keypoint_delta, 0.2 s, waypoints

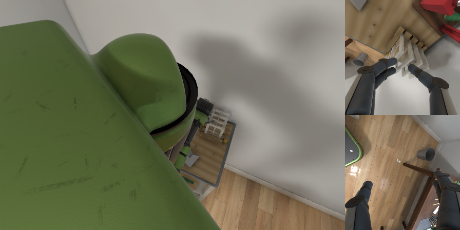R 405 887 -249, 43 90 2, 90 -43 3, 126, tips 0 -75 146, 12 74 147, -12 74 147. L 217 781 536, 37 92 7, -10 -3 99, 23, tips 0 20 145, 12 -19 146, -12 -21 146. Base. Head 68 55. Camera 998, 0 82 58, 100 0 0

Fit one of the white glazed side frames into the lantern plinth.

R500500500i500500500m500500500 L559513494479511471449511483t500497499i500502499m500502499 B500500500
